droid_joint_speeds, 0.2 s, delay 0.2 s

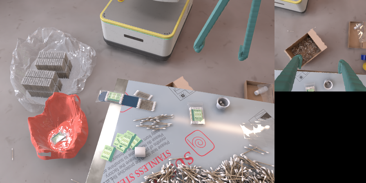R joints -39 28 95 1 57 32, 700 522 668, -1 0 -100, -12 99 0, 136. Torso joints 101. Camera 1395 470 1353, -50 -21 -84, -38 93 -1

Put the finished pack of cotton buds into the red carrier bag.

[0.13, 0.25, -0.37, -0.03, 0.12, -0.35, 0.59, 0.000]
